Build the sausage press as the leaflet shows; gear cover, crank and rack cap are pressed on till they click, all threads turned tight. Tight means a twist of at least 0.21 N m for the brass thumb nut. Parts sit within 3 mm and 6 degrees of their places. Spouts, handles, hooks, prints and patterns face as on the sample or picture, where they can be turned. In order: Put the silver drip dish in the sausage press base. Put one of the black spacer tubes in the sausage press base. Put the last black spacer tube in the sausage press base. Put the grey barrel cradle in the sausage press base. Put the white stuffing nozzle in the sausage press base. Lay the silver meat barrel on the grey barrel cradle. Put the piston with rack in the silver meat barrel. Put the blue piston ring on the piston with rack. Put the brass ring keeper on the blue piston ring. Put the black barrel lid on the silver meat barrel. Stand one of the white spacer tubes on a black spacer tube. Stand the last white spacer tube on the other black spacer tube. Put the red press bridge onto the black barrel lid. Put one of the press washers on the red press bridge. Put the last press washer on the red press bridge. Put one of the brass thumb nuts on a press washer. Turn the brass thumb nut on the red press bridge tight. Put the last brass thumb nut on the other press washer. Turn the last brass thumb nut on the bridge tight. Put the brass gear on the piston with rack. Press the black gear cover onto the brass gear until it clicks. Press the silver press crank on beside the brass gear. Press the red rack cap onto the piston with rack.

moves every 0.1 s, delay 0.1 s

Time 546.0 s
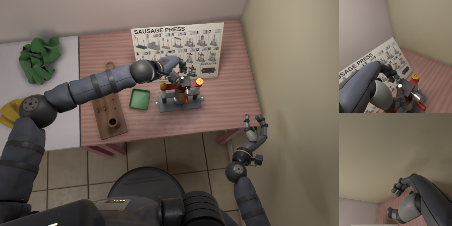C574 R576716305494506600594535504035t515522625i524572625m506572625r490540566l479539560e569683183 L505708344537591484460500408043t515482624i524424626m507424625r490460566l479461559e404657296

L460509514501493506500e477496500
L455512516501493506500e475498499
L454516515501492507500
L455521514501492507500
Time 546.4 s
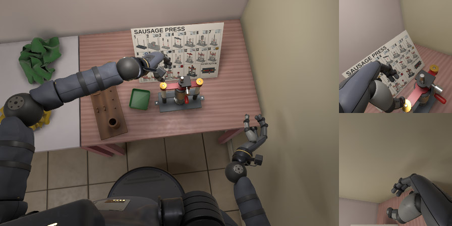C574 R576716305494506600594535504035t515522625i524572625m506572625r490540566l479539560e569683183 L489711350532594488469499405045t515483624i524423626m507423625r490460566l479461559e394655296

L459528512500492507500
L462532511500491507500
L463535510501491507500e490510496
L464537509501492507500e492511496
